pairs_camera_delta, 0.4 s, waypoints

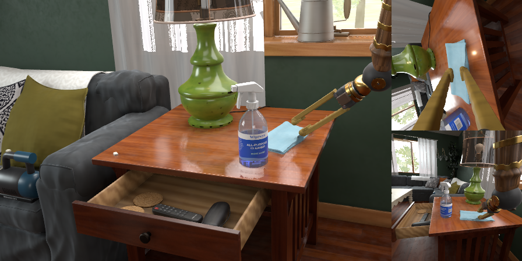R 376 -19 1497, -57 46 68, 57 82 -8, 23. Camera 1188, -7 -94 -33

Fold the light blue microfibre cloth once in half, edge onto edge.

position x=+5 y=-24 z=+0 rotation rx=-0.2 ry=-5.6 rz=-14.3 grip=+3
